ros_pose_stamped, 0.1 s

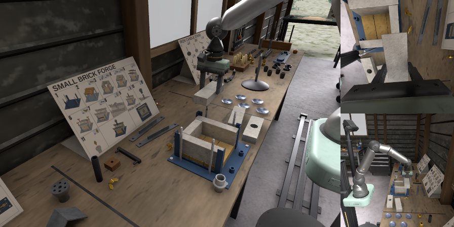R 524 96 201, 0 2 -100, 100 -2 0, 56. Base. Camera 246 837 556, 45 -72 -52, -85 -53 0
pose: {position: {x: 0.5240, y: 0.0961, z: 0.2006}, orientation: {x: -0.714, y: -0.700, z: -0.007, w: 0.005}}
gripper: {position: 0.0562}
base: {forward: 0.0000, left: 0.0000, turn_left: 0.000}

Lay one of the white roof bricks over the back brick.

pose: {position: {x: 0.5213, y: 0.1481, z: 0.2036}, orientation: {x: -0.714, y: -0.700, z: -0.007, w: 0.010}}
gripper: {position: 0.0461}
